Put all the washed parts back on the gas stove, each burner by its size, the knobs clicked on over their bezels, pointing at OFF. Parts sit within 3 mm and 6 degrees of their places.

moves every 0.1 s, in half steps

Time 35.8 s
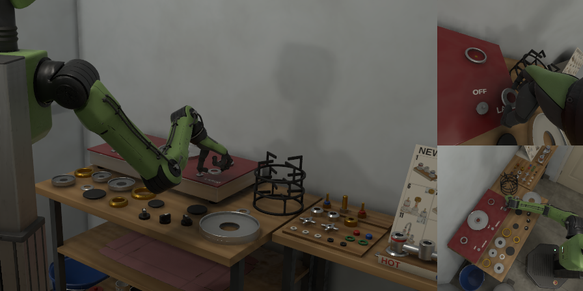C518 R500671695500600500597500524027t516518607i517575608m506545564r490543557e463645619

R449486533500472500500
R451488531500474502500
R462490524500480500500
R473494517500486500500
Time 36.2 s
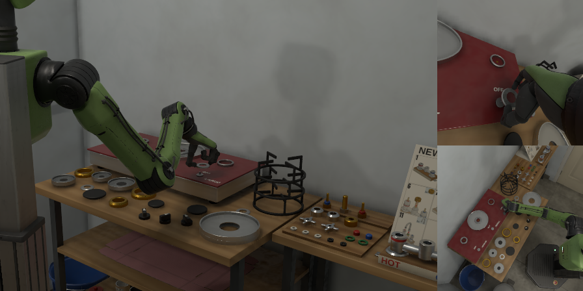C518 R490669701500600500591500542027t516518607i517575608m506545564r490543557e458647622

R487496509502492500500
hold
hold
hold
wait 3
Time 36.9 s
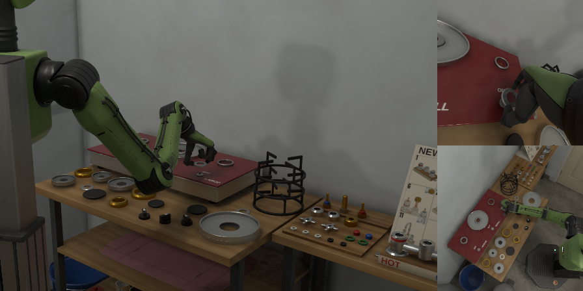C518 R487668703500600500588500547027t516518607i517575608m506545564r490543557e457648622

R498514500498500502500
R498528500496498502500
R498536498496496502500
R498534498498496500500
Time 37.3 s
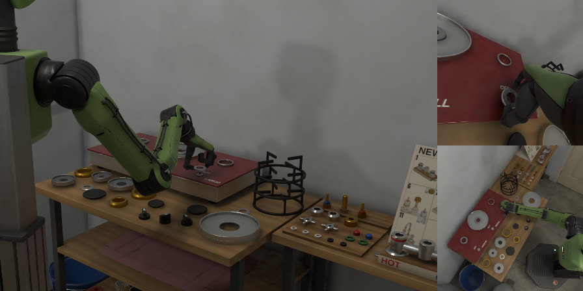C518 R487673703499600498588502548027t516518607i517575608m506545564r490543557e456649622

R498528500500496500500
R500520500t501503500i500496499
R500512500t500501500i500499500
Rt500499500i500501500
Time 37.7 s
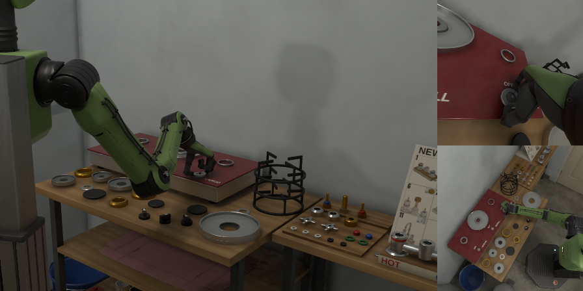C518 R487677702499600498587502550027t517518607i516575608m506545564r490543557e455650620

Rt499498500i500503500
Rt499496502i500504501
Ri499503501m500499504r500499504
Rt500498501m500500506r500499505
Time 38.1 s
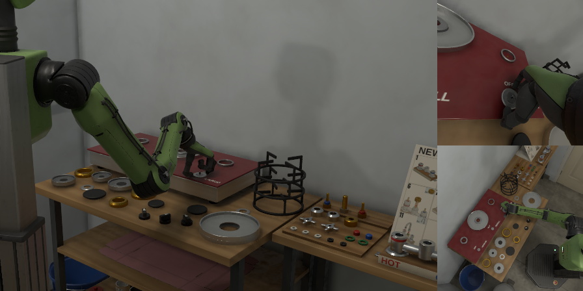C518 R487677702499600498587502550032t516515608i516579609m506544565r490542558e455650620

Rm500499506r500499505
Rr500499503
R500498500
R500480500500502500500i500501501
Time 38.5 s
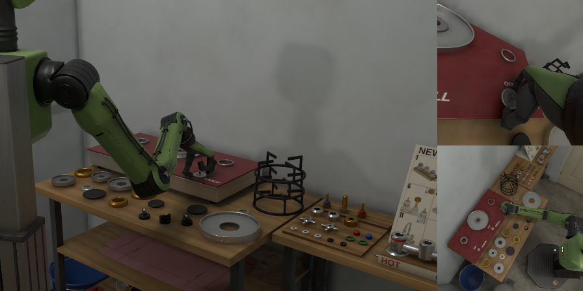C518 R487677702499600498587502550032t516514609i516579609m506543571r490541563e455650620

R502462498500506500500
R517454488500518500500m500500502r500500501
R532460475500528500500r500499502
R545474465500534500500m500500502
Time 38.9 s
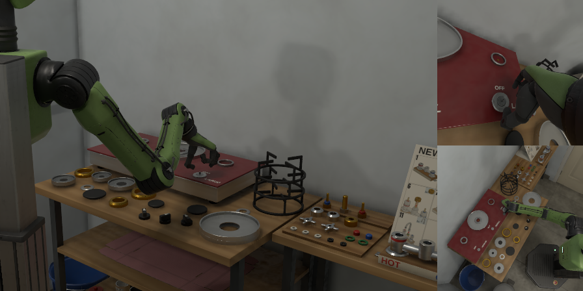C518 R490669700499600499592502539033t516514609i516580610m506543573r490540564e459647622

R550490461500538500500
R550500459500540500500r500500501
R548504459498540500500
R546506459498540500500
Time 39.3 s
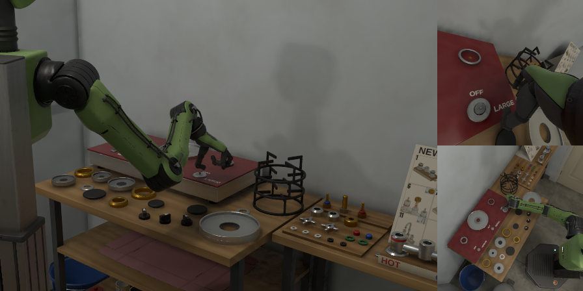C518 R499668693498600499599502516033t516514609i516580610m506543574r490540566e464644619

R546506461500540500500
R545506464500538498500
R543506464500538498500
R543508464500538498500
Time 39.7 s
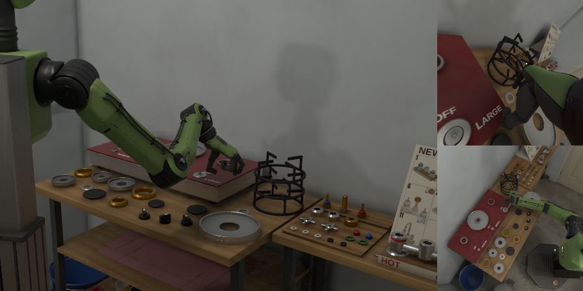C518 R509670684498600500599501484033t516514609i516580610m506543574r490540566e468641618

R543510464500540498500
R543518464498540498500
R543528464498538498500
R539546464500528498500
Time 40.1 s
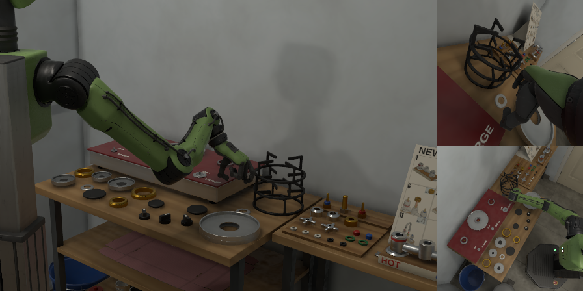C518 R518674677499600499590501457033t516514609i516580610m506543574r490540566e471638619

R533560469500518498500
R520556478
R507542489500498500500
R502522498
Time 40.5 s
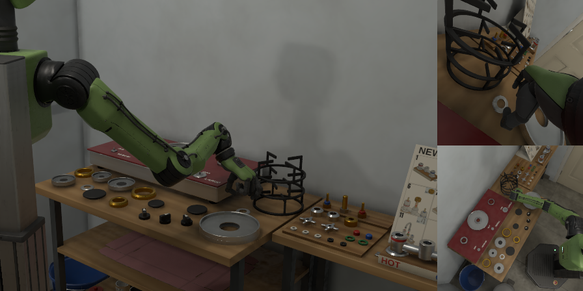C518 R523685672500600499587500450033t516514609i516580610m506543574r490540566e470639617

hold
hold
hold
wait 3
R498512500500494500500
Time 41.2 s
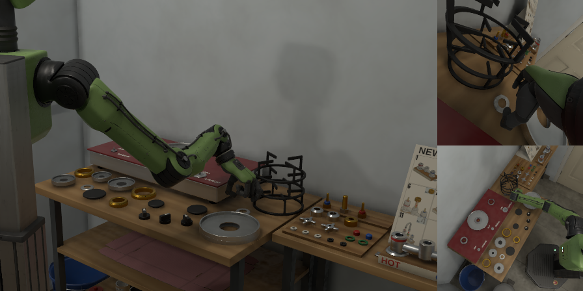C518 R523686672500600499587500451033t516514609i516580610m506543574r490540566e470639617

R498526500502486500500
R498536500502482500500
R500538500500480500500
R500534498500482500500
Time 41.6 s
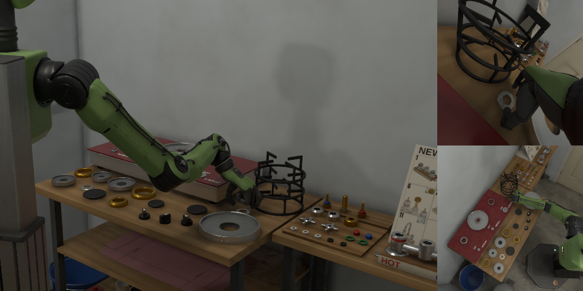C518 R523693672500600499593500463033t516514609i516580610m506543574r490540566e469641614

R500526500500486500500
R500516500502490500500
R500512500500494500500t500504498i500496498
R500506500500496500500t501505498i501495498
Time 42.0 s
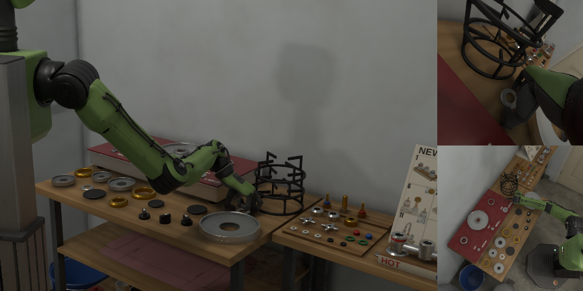C518 R523697672500600500595500469029t516516607i516578609m506543574r490540566e468643612

R500504502
Rt501505499i501495499
R498502500t500504500i500495500
Rt499500500i500499500
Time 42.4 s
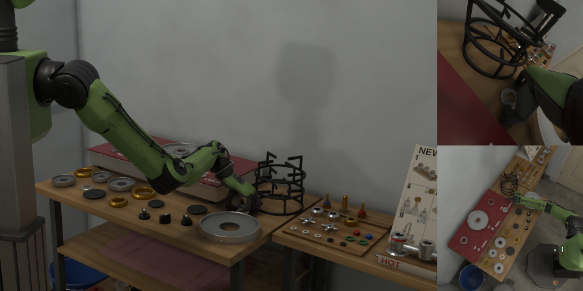C518 R523697672500600500595500470025t517519607i516575608m506543574r490540566e468643612

Rt499502499i500496498m500500499r500500498
Rt500504499i501496498m500500497r500500497
Ri501495499r500500497
Rm500500497r500500497
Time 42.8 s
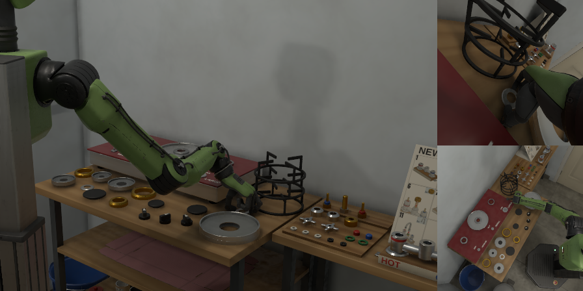C518 R523697672500600500595500470026t516519607i517575608m506543571r490540563e468643612

Rm500500497r500500497
Rm500500497r500500497
hold
Rm500500497r500501498
hold
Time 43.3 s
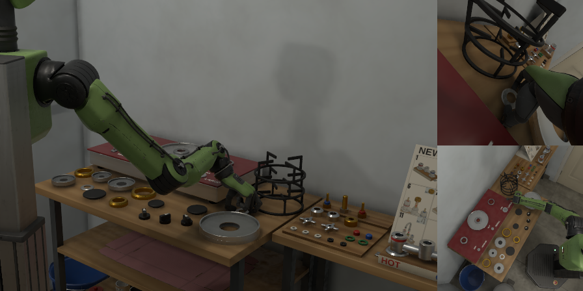C518 R523697672500600500595500470026t516518607i517574608m506543567r490540559e468643612

R500500500
R500494500500502500500m500501498r500501499
R500486500500506500500
R500474502500508498500
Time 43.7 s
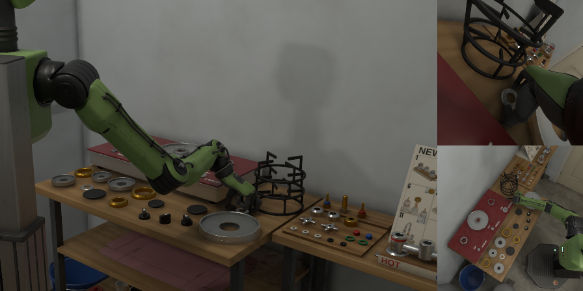C518 R523697672500600500595500469026t516518607i517574608m506544565r490542558e468642612

R500464502500512498500
R496444504498516498500
R491426509498516500500
R472418523498502500500
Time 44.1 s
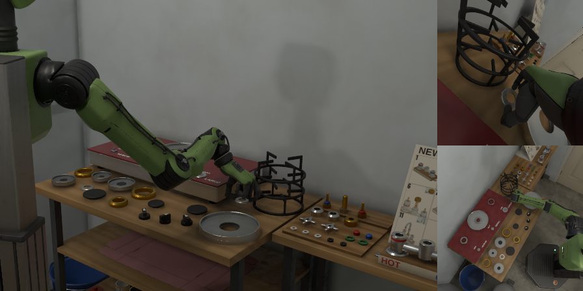C518 R522685673501600499591499459026t516518607i517574608m506544564r490542558e470640615

R455426536500484502500
R448446541500470504500
R450468539500464504500
R452484539500460502500
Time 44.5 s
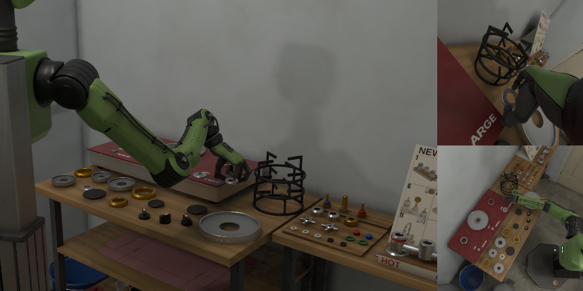C518 R514674680499600499596500472026t516518607i517574608m506544564r490542558e469640617

R454490539500460502500
R452494539500460502500
R450494539500460502500
R450492539500460500500
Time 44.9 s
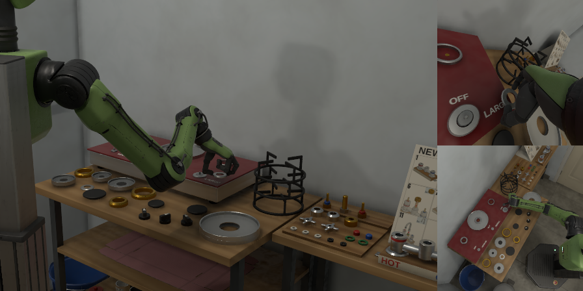C518 R503672689498600499600502504026t516518607i517574608m506544564r490542558e465643617

R448490541502460500500
R446492543502460500500
R444492544500460502500
R440490546500460500500
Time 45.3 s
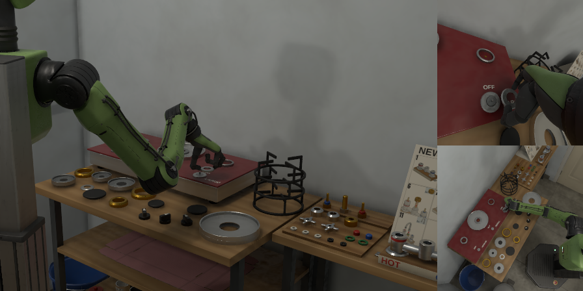C518 R492670697498600499594502533026t516518607i517574608m506544564r490542558e460647620

R438490548502460500500
R436492548502460500500
R434490549500462500500
R431488551500462500500
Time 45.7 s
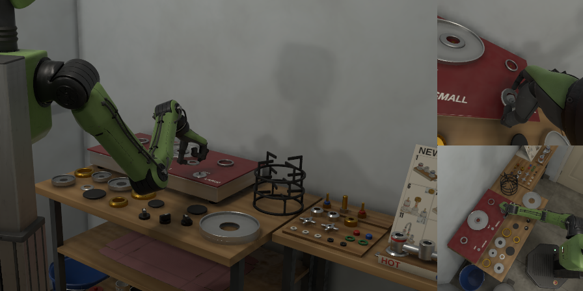C518 R479668707499600499581502558026t516518607i517574608m506544564r490542558e452650626

R427488555502460500500
R425490556502460500500
R423490556500460500500
R421488558500460500500
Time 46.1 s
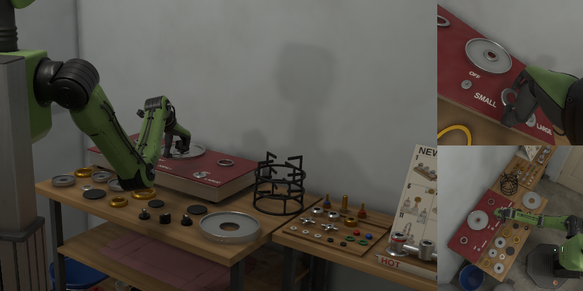C518 R467666717499600499564501577026t516518607i517574608m506544564r490542558e442651634

R419490560502460500500t501505499r500501499
R423498558502464500500
R430508549502468500500
R451520533502478500500
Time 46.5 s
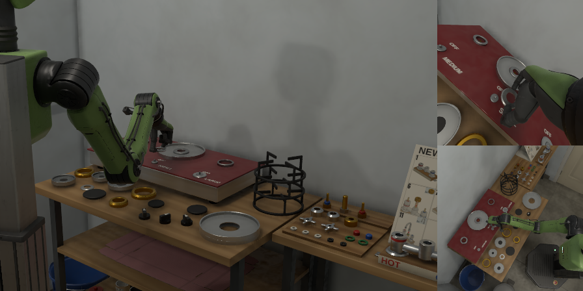C518 R449665730500600499538500592026t517518607i517574608m506544564r490543557e431650643

R472526519500488500500
R489520507
hold
R498500500502500500500
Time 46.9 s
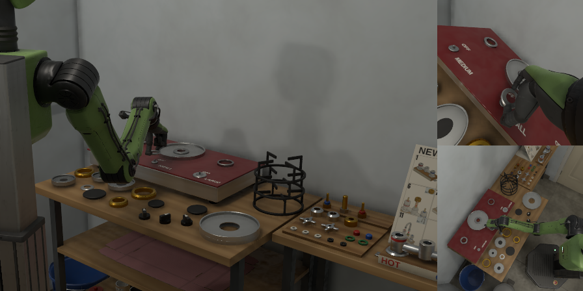C518 R446669733500600499533501594026t517518607i517574608m506544564r490543557e429650644

hold
hold
hold
hold
R502512500498500500500
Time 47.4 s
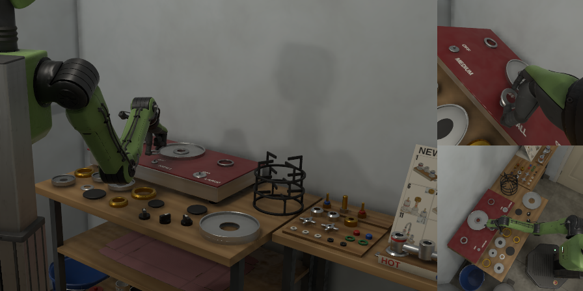C518 R446668733500600500533500594026t517518607i517574608m506544564r490543557e428650644

R502526502
R502536502498498500500
R500534502
R500528500
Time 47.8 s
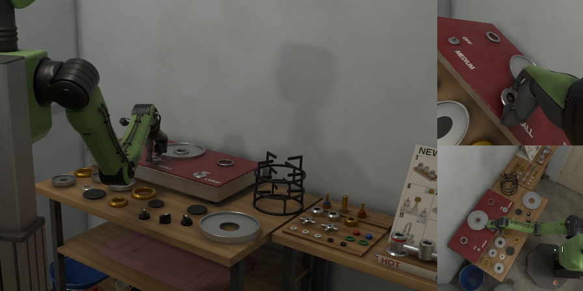C518 R446675733500600499532501595026t517518607i517574608m506544564r490543557e428651643

R500520500t500504499i500497499
R500512498t500501500i500499500
Rt500499500i500501500
R500502500t500498500i500502500
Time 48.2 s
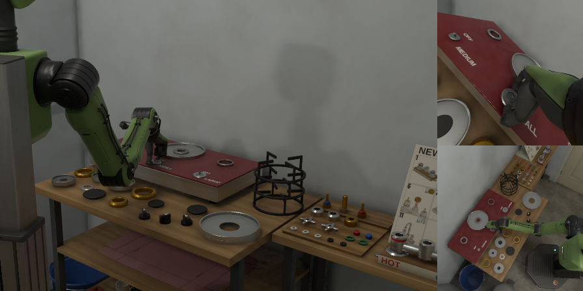C518 R446678733500600499532501595027t517518607i517575608m506544564r490543557e428652642

Rt500496502i500504500
Rt499497501i499505501m500499505r500498504
Rt499498501i499503501
Rm500500505r500499504
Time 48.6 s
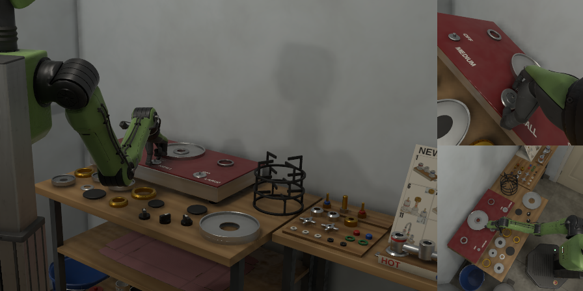C518 R446677733500600499532501595032t516514608i516579609m506543569r490541560e428652642

Rm500500502
hold
hold
Ri500501501
R502502500
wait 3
R500482500498500500500
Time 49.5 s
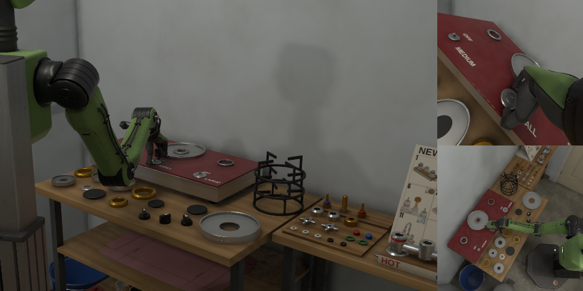C518 R446677733500600499533501595032t516514609i516579609m506544570r490541562e428652642

R501464494500502500500t500504498i500497499m500500504r500499504
R509454469504506498500t501512498i501488498
R518466436508512497500
R525488409510518497500t501511499i501490499r500500501
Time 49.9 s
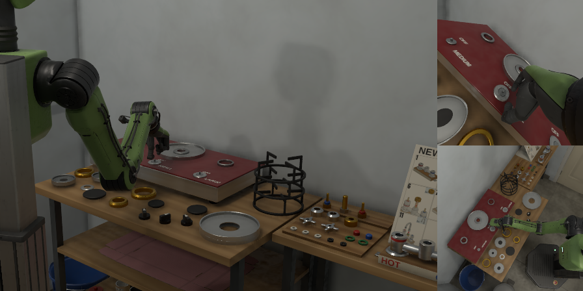C518 R449670725502600503538497592016t517525607i517569608m506543574r490540566e430653637

R528510397512520497500
R530524395512518495500i501496500
R530526395512514495500t499493500i500497500
R528528395511512493500t500496499i501495498m500500497r500500497
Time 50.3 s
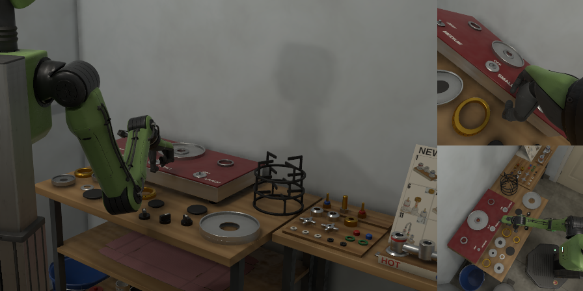C518 R455674703506599511549487586012t517526606i518563608m506543574r490540566e437660612

R528530395510510495500t501501500i500499500m500500501r500500501
R525534407508504495500i500501500r500500501
R521538424506498495500t500503500
R513538450i500498499m500500499r500500499
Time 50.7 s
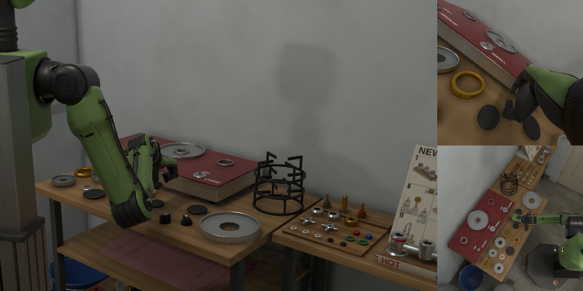C518 R459681685510598516550481585009t518529606i518563607m506543574r490540566e447656586

R506534475500496500500t500501500i500500501m499500500r500500501
Rr500500501
R500508500m500500501
Ri500501500
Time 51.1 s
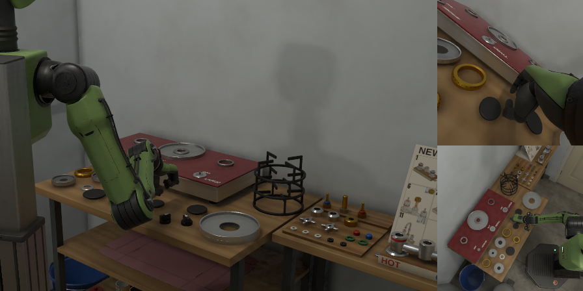C518 R460685683509598516549481585008t518530606i518563608m506543574r490540567e448654581

hold
B500500499
B500500492
B500500479
R500500498 B500500463
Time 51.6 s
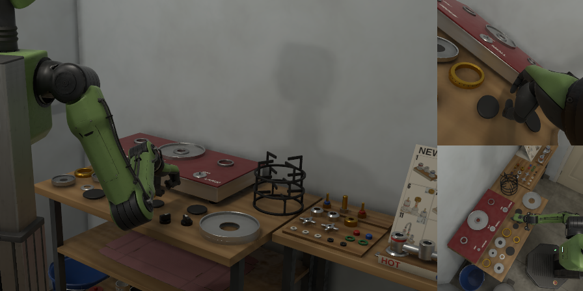C518 R462685681510598516551481584009t518530606i518564608m506543575r490540567e448654579

B500500448
R502500496 B500500437
B500500430
B500500425
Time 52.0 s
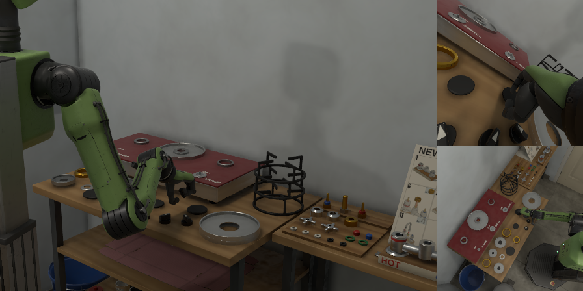C518 R476685663512598514564481574009t518530606i518564608m506543575r490540567e445654565

B500500424
B500500427
B500500433
B500500442
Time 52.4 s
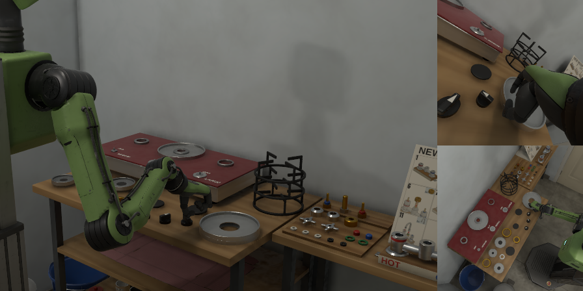C518 R488685641515598512577481561009t518530606i518564608m506543575r490540567e438654549

R500498500500500500500 B500500454
R500498502 B500500469
B500500485
R500500504
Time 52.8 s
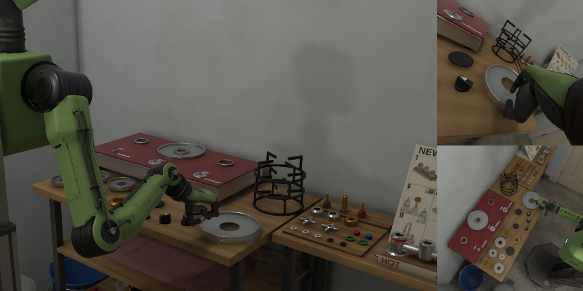C518 R493685626516598510584481551009t518530606i518564608m506543575r490540567e434654542

hold
hold
hold
R503500492500502500500
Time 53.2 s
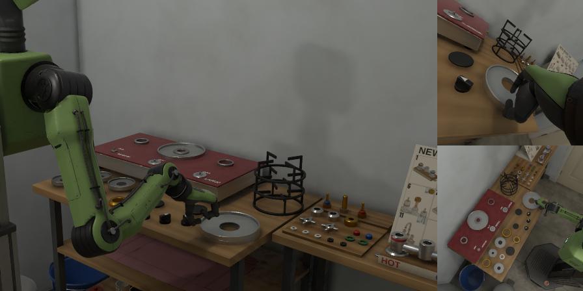C518 R493685626516598510584481551009t518530606i518564608m506543575r490540567e434654543

R505500485
R503500488500502500500
hold
hold
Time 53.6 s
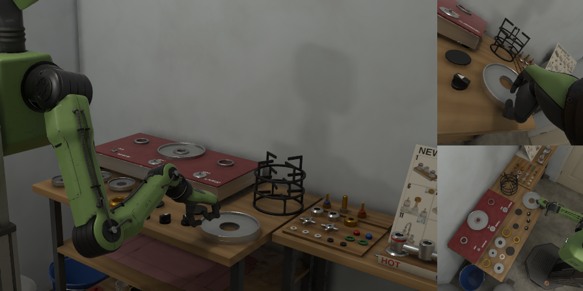C518 R494685624516598510585481550009t518530606i518564608m506543575r490540567e435653540

hold
hold
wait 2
R502512498500498500500
R504528496500496500500
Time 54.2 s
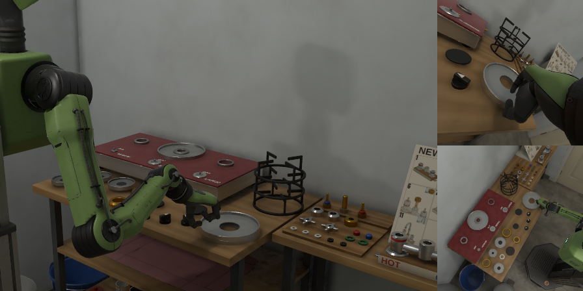C518 R494686624516598510584481551009t518530606i518564608m506543575r490540567e435653540

R504536496500496500500
R502534496502496500500
R500526498
R500518500500498500500t500504500i500495500
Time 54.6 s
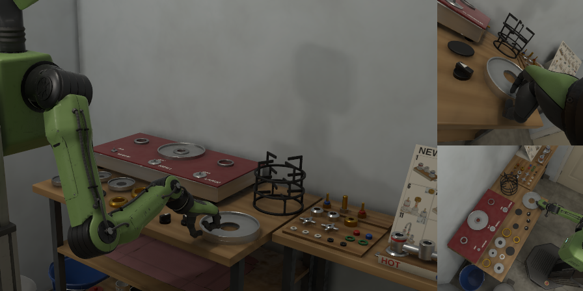C518 R494693623516598511583481553008t518530606i518564608m506543575r490540567e433653539

R500510500t500505500
Ri501495500
R500502500i501494500
R500502500t500501500
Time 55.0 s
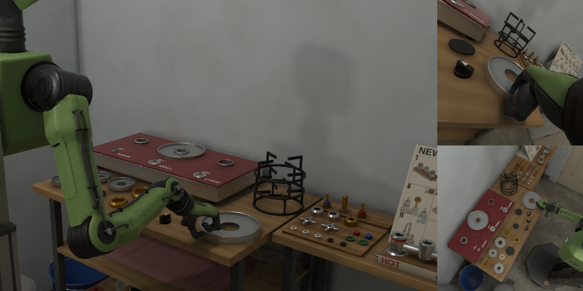C518 R495694623516598511583481553000t518535606i519558608m506543575r490540567e432653539

Rt499502500i500495500
Rt500502500i501495500
Rt500503500i500497500
Rt501504497i501495497m500500499r500500499
Rt502517489i503485489m500500497r500500497
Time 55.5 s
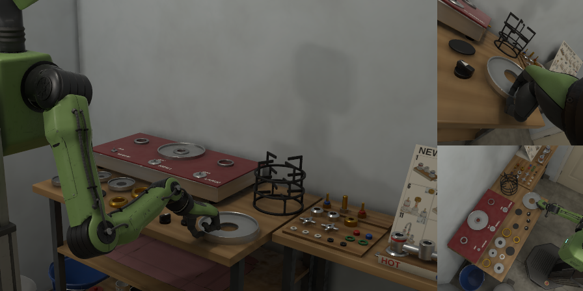C518 R494694623516598511583481553000t518537607i519552607m506543574r490540566e432653539

Rt504527479i506477479
Rt505529475i506475475m500500497r500500497
Rt505530474i507473474m500500497r500500497
Rm500500497r500500497
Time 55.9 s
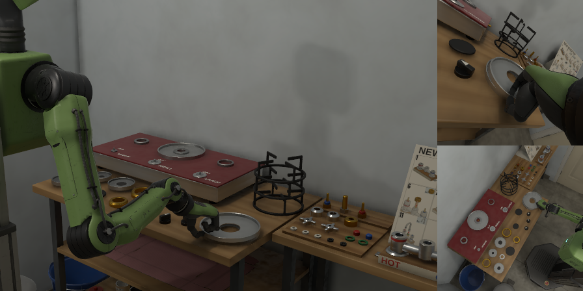C518 R494694623516598511583481553000t518538606i519552607m506543570r490540562e432653539

Rm500500497r500500497
R502498500m500500497r500500497
R502484502
R500462504500504500500m500500497r500501498
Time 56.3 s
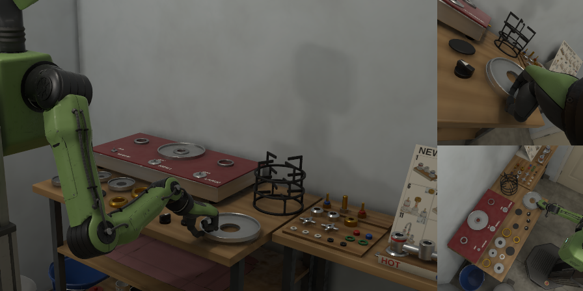C518 R494694623516598510583481553000t518539606i519553608m506543567r490540559e432653539

R499434508500508500500
R497416510500510500500
R497412510500512498500m500501498r500501499
R497420508500512500500
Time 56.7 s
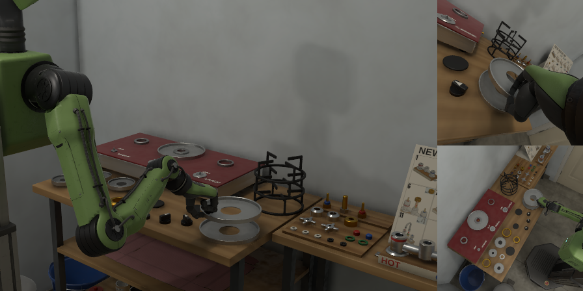C518 R494678625517598509586481547000t518539606i519553608m506544564r490541557e437653542

R499438506500510500500
R498458504i507472473m500501499r500501499
R500478502
R500492500500500500500
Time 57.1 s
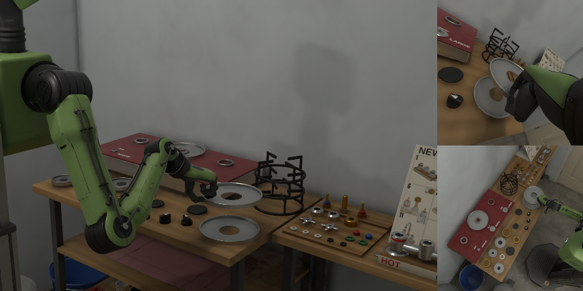C518 R493669626517598508588481543000t518539606i519553608m506545562r490543556e441653546

R500498500500500500500
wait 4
R502498500
hold
hold
hold
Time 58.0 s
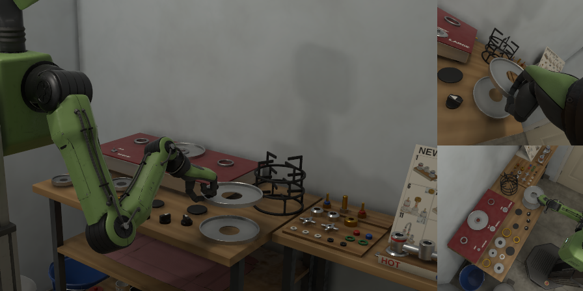C518 R494668626518598508588481543000t518539606i519553608m506545562r490543556e441653546

R498478500500502498500
R498454504500506498500
R498428520502506498500
R500416538502502498500
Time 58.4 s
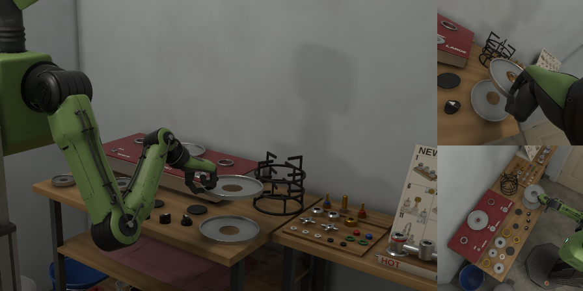C518 R493662627518598508589480540000t518539606i519553608m506545562r490543556e444654552

R502426566502490498500
R505448592502480500500
R508470608500472500500
R509484616500470500500
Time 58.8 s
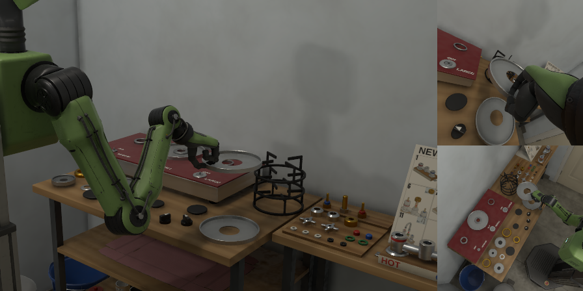C518 R495648645518598511584479550000t518539606i519553608m506545562r490543556e446657578

R509492616502472500500
R509494616502474500500
R509494618500474500500
R509494618500474500500
